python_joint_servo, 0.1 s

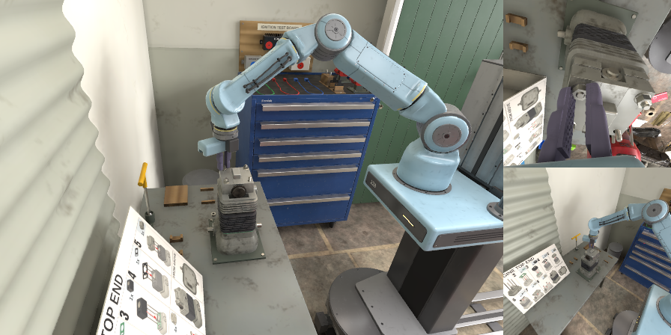R joints 29 55 39 80 162 -68 99, 662 -86 254, 0 0 -100, -89 -45 0, 12. Torso joints 574. Camera 746 663 691, -18 -84 -51, -98 18 5
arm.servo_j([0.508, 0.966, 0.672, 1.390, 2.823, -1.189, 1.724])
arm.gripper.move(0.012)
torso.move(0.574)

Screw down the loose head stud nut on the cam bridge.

arm.servo_j([0.465, 0.941, 0.592, 1.392, 2.887, -1.152, 2.096])
arm.gripper.move(0.000)
